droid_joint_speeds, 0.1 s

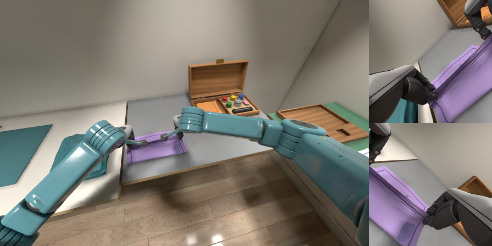R joints 72 29 -75 103 28 -82 71, 572 -100 65, 7 0 -100, 100 -1 7, 0, tips 15 38 125, 20 48 125, 8 48 126. L joints 52 21 -49 105 14 -89 50, 566 99 64, 7 0 -100, -100 1 -7, 0, tips 15 -40 125, 21 -50 126, 3 -45 125. Torso joints 243. Base. Head -14 43. Camera 175 -21 522, 70 -18 -69, -25 -97 0

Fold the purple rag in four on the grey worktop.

[0.12, -0.40, 0.06, -1.12, 0.42, 0.38, -0.58, 1.00, 0.000, 0.000, 0.000, 0.000, 0.000, 0.000, 0.000, 0.000, 0.000, 0.30, -0.29, 0.05, -1.02, 0.30, 0.31, -0.37, 1.00, 0.000, 0.000, 0.000, 0.000, 0.000, 0.000, 0.000, 0.000, 0.000, 0.000, 0.000, 0.000, 0.00, 0.00, 0.00]
